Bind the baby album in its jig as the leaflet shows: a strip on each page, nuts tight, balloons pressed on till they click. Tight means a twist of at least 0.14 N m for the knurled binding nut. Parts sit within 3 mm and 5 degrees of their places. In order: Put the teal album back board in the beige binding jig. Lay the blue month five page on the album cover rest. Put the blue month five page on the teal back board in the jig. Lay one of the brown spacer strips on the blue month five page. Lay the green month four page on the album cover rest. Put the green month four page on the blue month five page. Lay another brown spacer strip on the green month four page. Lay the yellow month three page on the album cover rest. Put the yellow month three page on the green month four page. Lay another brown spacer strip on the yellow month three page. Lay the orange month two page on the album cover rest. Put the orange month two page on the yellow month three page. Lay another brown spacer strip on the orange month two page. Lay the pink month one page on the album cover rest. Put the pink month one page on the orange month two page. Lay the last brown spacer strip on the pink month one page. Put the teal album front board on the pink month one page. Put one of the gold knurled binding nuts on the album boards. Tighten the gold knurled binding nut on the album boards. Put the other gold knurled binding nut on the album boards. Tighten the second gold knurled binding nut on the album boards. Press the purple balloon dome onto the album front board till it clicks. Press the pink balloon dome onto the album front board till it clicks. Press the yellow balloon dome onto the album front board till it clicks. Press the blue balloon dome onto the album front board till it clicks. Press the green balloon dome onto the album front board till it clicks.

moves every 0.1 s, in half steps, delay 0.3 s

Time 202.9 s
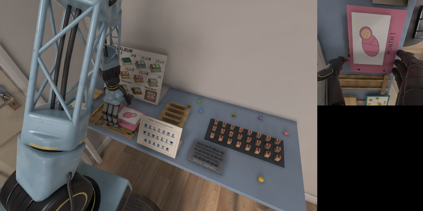C546 R440667400499600499457498410143t500415676i530581678m500581678r470581679e473500347

R500498500
hold
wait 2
R491500505
R483500508498500498500
R476500511
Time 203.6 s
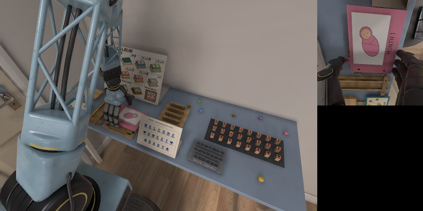C546 R441667400499600498457498410143t500415676i530581678m500581678r470581679e473500347

R474500511500498498500
R479500507500498498500
R485502504
R494502503
R498502502
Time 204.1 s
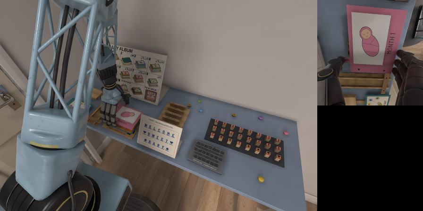C546 R435667402500600498458498409143t500415676i530581678m500581678r470581679e469501350

R498504502
R498510500
R500514500
R502514500
R502512500
